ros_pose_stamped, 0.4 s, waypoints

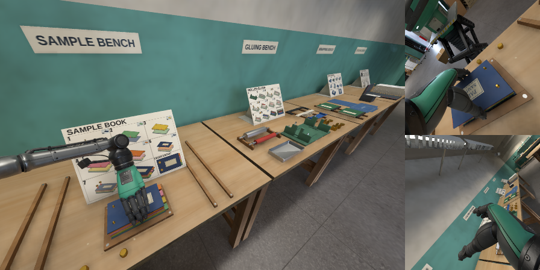R 203 -319 1459, 90 44 8, 41 -89 20, 96, tips 15 -12 123, 21 106 124, 4 106 125, -13 107 122, -28 104 102. L 449 202 870, 6 -5 -100, 92 38 3, 96, tips 18 4 125, 22 -119 118, 2 -116 125, -13 -116 119, -28 -111 98. Base. Camera 140 -9 1336, 85 -9 -53, -10 -100 1
right_pose: {position: {x: 0.2026, y: -0.3190, z: 1.4589}, orientation: {x: -0.643, y: -0.217, z: -0.729, w: 0.093}}
right_gripper: {position: 0.0960}
right_thumb: {thumb_x: 0.0150, thumb_y: -0.0120, thumb_z: 0.1231}
right_index: {index_x: 0.0211, index_y: 0.1057, index_z: 0.1242}
right_middle: {middle_x: 0.0040, middle_y: 0.1063, middle_z: 0.1253}
right_ring: {ring_x: -0.0125, ring_y: 0.1067, ring_z: 0.1216}
right_little: {little_x: -0.0281, little_y: 0.1044, little_z: 0.1022}
left_pose: {position: {x: 0.4488, y: 0.2017, z: 0.8701}, orientation: {x: 0.557, y: 0.830, z: -0.006, w: 0.037}}
left_gripper: {position: 0.0960}
left_thumb: {thumb_x: 0.0179, thumb_y: 0.0038, thumb_z: 0.1255}
left_index: {index_x: 0.0221, index_y: -0.1187, index_z: 0.1181}
left_middle: {middle_x: 0.0016, middle_y: -0.1161, middle_z: 0.1248}
left_ring: {ring_x: -0.0134, ring_y: -0.1163, ring_z: 0.1186}
left_little: {little_x: -0.0280, little_y: -0.1105, little_z: 0.0980}
base: {forward: 0.0000, left: 0.0000, turn_left: 0.000}

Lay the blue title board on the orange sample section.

right_pose: {position: {x: 0.2024, y: -0.3188, z: 1.4590}, orientation: {x: -0.643, y: -0.217, z: -0.729, w: 0.093}}
left_pose: {position: {x: 0.4487, y: 0.2022, z: 0.8682}, orientation: {x: 0.557, y: 0.830, z: 0.000, w: 0.027}}
left_gripper: {position: 0.0913}
left_thumb: {thumb_x: 0.0163, thumb_y: -0.0091, thumb_z: 0.1282}
left_index: {index_x: 0.0217, index_y: -0.1158, index_z: 0.1196}
left_middle: {middle_x: 0.0023, middle_y: -0.1081, middle_z: 0.1270}
left_ring: {ring_x: -0.0133, ring_y: -0.1139, ring_z: 0.1195}
left_little: {little_x: -0.0279, little_y: -0.1106, little_z: 0.0981}
base: {forward: 0.0000, left: -0.0001, turn_left: 0.000}
